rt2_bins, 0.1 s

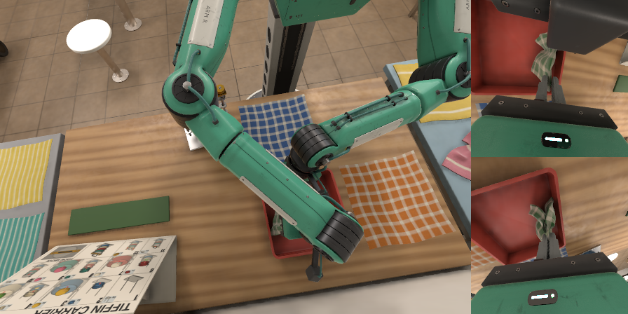R 682 -212 141, -25 -18 -95, -5 -98 20, 2. L 605 -208 141, 24 -21 -95, -5 -98 20, 9. Base. Camera 717 -327 763, -36 -1 -93, 15 99 -6

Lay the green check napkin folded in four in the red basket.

0 128 135 125 126 128 128 254 128 136 125 126 129 128 242 128 128 128
